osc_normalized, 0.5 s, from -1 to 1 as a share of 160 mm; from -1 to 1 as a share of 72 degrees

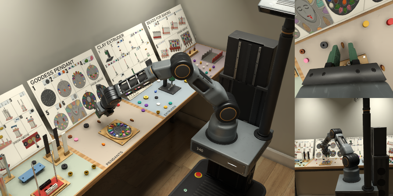R 370 -514 846, -11 -56 -82, -98 19 0, 26. Base. Camera 1348 519 1879, -66 -50 -56, -60 80 0

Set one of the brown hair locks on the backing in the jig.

[0.021, -0.160, -0.136, -0.001, 0.000, 0.095, 0.45, 0.000, 0.000, 0.000]
